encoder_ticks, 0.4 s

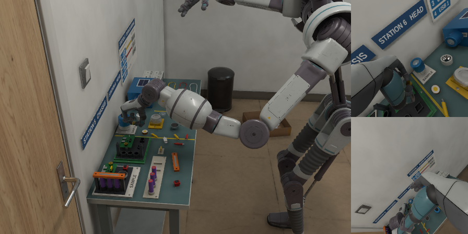R joints 105 36 -60 133 -126 100 -25, 603 26 1373, 46 73 -51, 70 -65 -30, 119, tips 21 -14 152, 30 130 154, 6 130 155. L joints 54 23 -23 82 32 -69 3, 859 209 881, 4 -2 -100, -96 28 -4, 4, tips 24 -41 133, 27 -73 135, 9 -56 79. Torso joints 517. Base. Camera 504 1614 1807, 10 -85 -52, -99 -11 -1
3241,2459,1370,3562,616,3190,1765,119,21,-14,152,30,130,154,6,130,155,2660,2308,1785,2982,2410,1264,2079,4,24,-41,133,27,-73,135,9,-56,79,517,0,0,2048

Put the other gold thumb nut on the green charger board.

3241,2459,1370,3562,617,3191,1765,119,21,-14,152,30,130,154,6,130,155,2662,2295,1790,2934,2348,1300,2126,0,24,-44,132,28,-70,133,9,-56,79,517,0,0,2048
